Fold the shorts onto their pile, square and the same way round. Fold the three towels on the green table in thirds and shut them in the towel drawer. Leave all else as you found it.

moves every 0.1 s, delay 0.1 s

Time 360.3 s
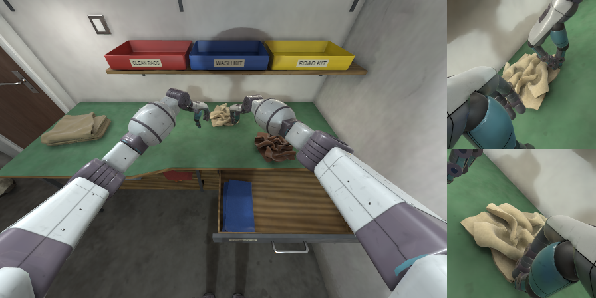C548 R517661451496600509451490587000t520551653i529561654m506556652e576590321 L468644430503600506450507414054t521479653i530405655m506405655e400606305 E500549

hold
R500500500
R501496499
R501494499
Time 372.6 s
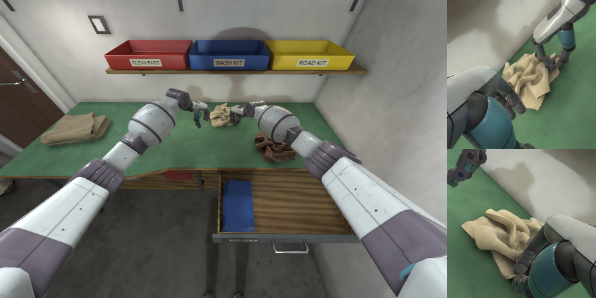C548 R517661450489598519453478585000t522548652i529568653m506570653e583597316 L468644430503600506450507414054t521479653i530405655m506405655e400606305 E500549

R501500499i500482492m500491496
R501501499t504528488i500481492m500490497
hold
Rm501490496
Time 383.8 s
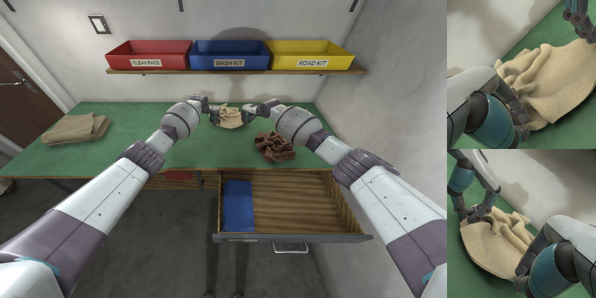C548 R533653443489597521456476587000t520548652i526568653m505568654e603597308 L484661450502600504459505409000t522449650i531430653m506433651e432599319 E500549

Li499520492m501505498
Lt504475489i499521492m500506498
hold
Li498521491m500507497
L500507498t504475489i497521491
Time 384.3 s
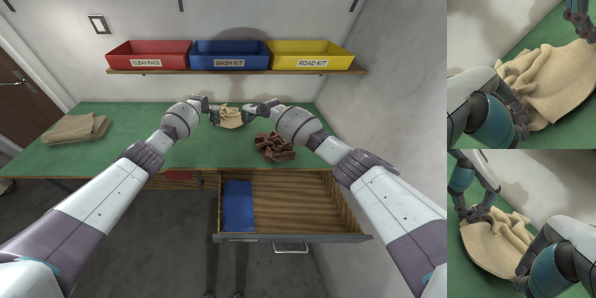C548 R533653443489597521456476587000t520548652i526568653m505568654e603597308 L484661450502600504460505409000t521446650i533431654m506436651e431599319 E500549

L501506498m500504499
Li497522491
Lt505478490
L501506498m501504498
Lt505477490m501505498
Li496522490
hold
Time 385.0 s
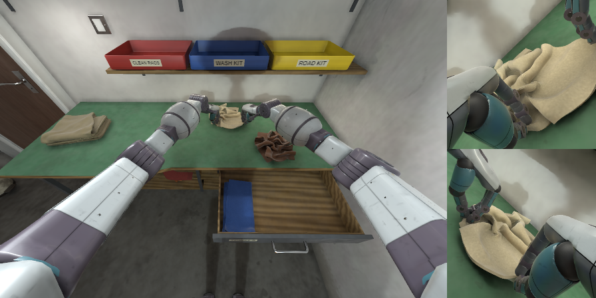C548 R533653443489597521456476587000t520548652i526568653m505568654e603597308 L484661450502600504460505409000t521443650i533432655m506438651e431599319 E500549

hold
R501499500 L501501498t503482491i493510495m500507497
R501497500 L500496497
R500495501 L499490497
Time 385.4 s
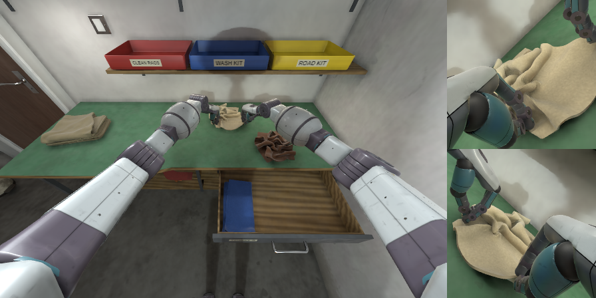C548 R533653443489597521456476587000t520548652i526568653m505568654e603596308 L484661450502600504460505409000t521438648i536442651m506436652e431599319 E500549

R500493500 L498486497501500500500i495513494
R500493500 L498484495503500498500
R500494499500501500500 L498486493505501498500i496514493
R500495499 L497487493506500498500i497515492
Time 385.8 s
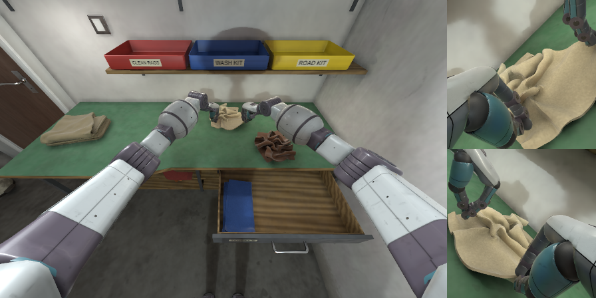C548 R533650443489597522456476587000t520548652i526568653m505568654e604595308 L484655448503600506460506409000t519437648i532440652m505436653e427601317 E500549

R501496500 L499490493505500498500
L499496496m502509496
R500500500 Li496513494
Li495512494
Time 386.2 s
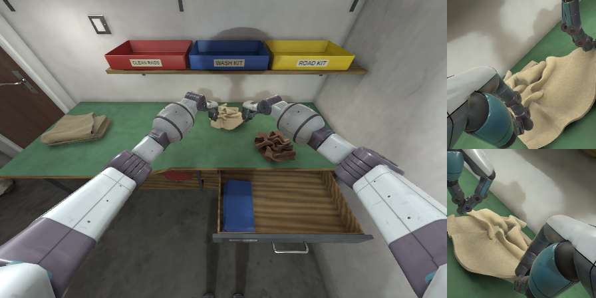C548 R534648443489597522457476587000t520548652i526568653m505568654e604595308 L483651446505599513460514410000t520436648i534442651m505436653e420605313 E500549

R500500500 L500500500
L500500500500501500500t503492496i494504497m501502498
L500500500500502500500t502518504i498487502m500491500
L500502501499503501500t502538506i499461504m499467503
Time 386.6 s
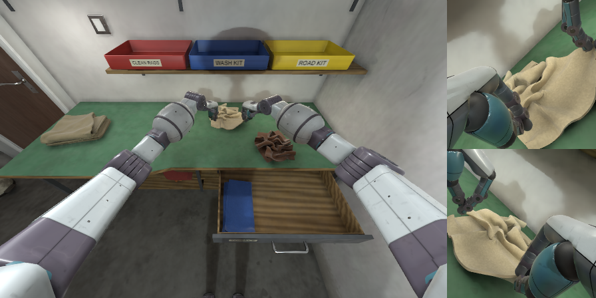C548 R533648443489597522457476587000t520548652i526568653m505568654e604595308 L483651446505599513459514410000t519436647i531441652m505435653e420604313 E500549

L500502501498504501500t501546507i500466504m499471503
L500502501498505501500t501545508i501466504m500477502
L500501501499505500500t501521501i499487499m501490499
L500501502499505500500
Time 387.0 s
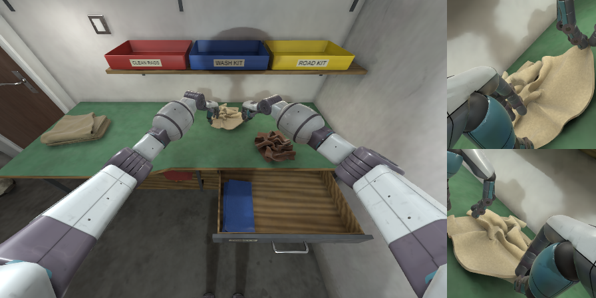C548 R533648443489597522457476587000t520548652i526568653m505568654e604595308 L483651446504599511454511412050t520476654i531406656m504406656e421603314 E500549

L500501501498505501500
L500501501498505501500
L500502501499505501500
L500502501499504501500
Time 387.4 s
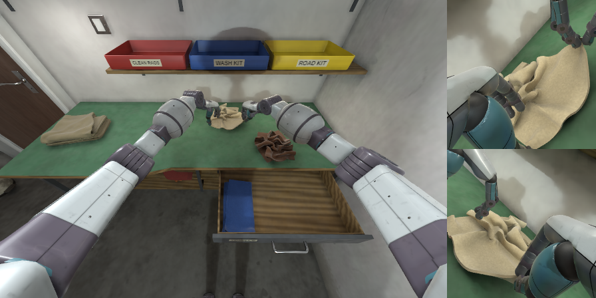C548 R533648443489597522457476587000t520548652i526568653m505568654e604595308 L483652447504600508447509416063t521484654i530400655m505400655e423600316 E500549

L500501501498504501500
L500501502498505501500
L500502501498505500500
L500502501498505500500
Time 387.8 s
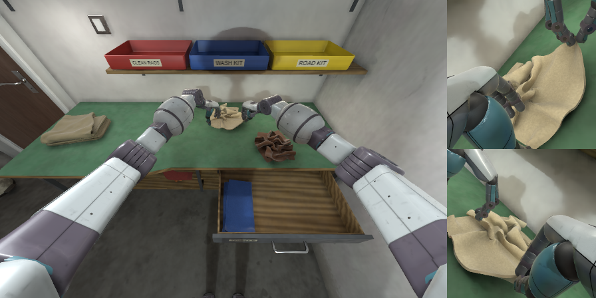C548 R533648443489597522457476587000t520548652i526568653m505568654e604595308 L483652448503600506441507419063t521484654i530400655m505400655e426598318 E500549

L500501501499505501500
L500500501499504501500
L500502501499504501500
L500501501499503500500
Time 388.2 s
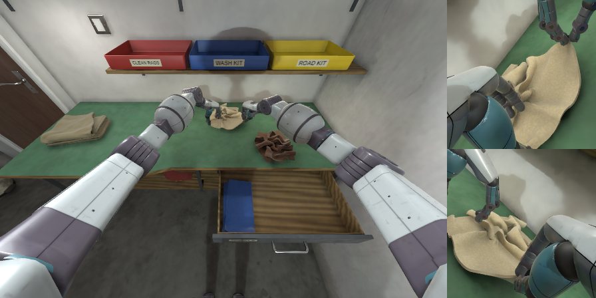C548 R533648443489597522457476587000t520548652i526568653m505568654e604595308 L483653448502600504436504423063t521484654i530400655m505400655e428595320 E500549

L500501501499502500500
hold
hold
hold
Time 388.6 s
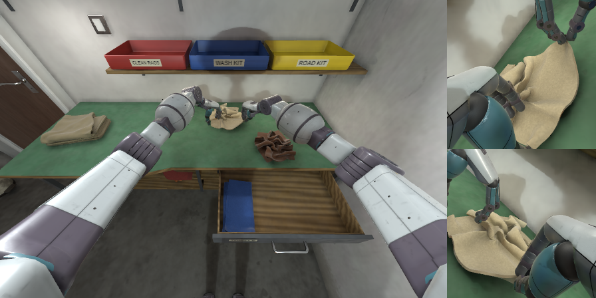C548 R533648443489597522457476587000t520548652i526568653m505568654e604595308 L483653448503600502433503426063t521484654i530400655m505400655e430593321 E500549

L500506499
L500513499500501501500
L500516499
L500513500
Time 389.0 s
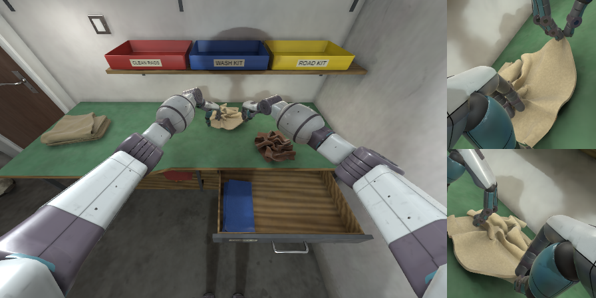C548 R533648443489597522457476587000t520548652i526568653m505568654e604595308 L483657448502600502433503426063t521484654i530400655m505400655e431594321 E500549

L500508500
R500500500
L500500500
hold
hold
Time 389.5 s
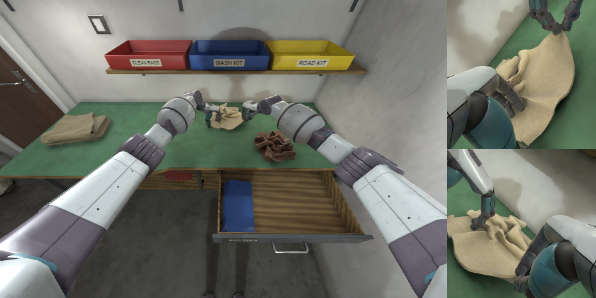C548 R533648443489597522457476587000t520548652i526568653m505568654e604595308 L483660448502600502433503426063t521484654i530400655m505400655e433594321 E500549

L500502500
L500504500
L500505500
L500505500
Lm501499500
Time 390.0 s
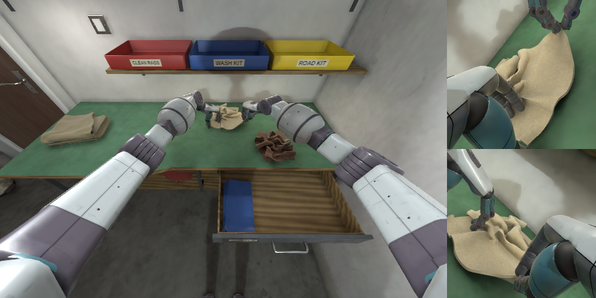C548 R533648443489597522457476587000t520548652i526568653m505568654e604595308 L483660448502600503433503426063t521484654i530400655m505401654e433594321 E500549

L500505500
Lt501501500
Lm500498500
hold
